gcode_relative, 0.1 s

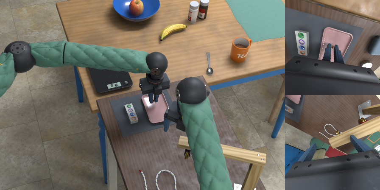R 564 -499 284, 0 0 -100, 0 -100 0, 110. L 839 -271 37, 0 0 -100, 71 -71 0, 10. Camera -300 -740 1518, 59 27 -76, 45 -89 3

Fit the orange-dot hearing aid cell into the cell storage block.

T1 G91 G1 X-0.1 Y-0.1 Z0.0
T2 G91 G1 X-19.2 Y5.2 Z1.6 A0.2 B-0.3 C-0.2 S0.3
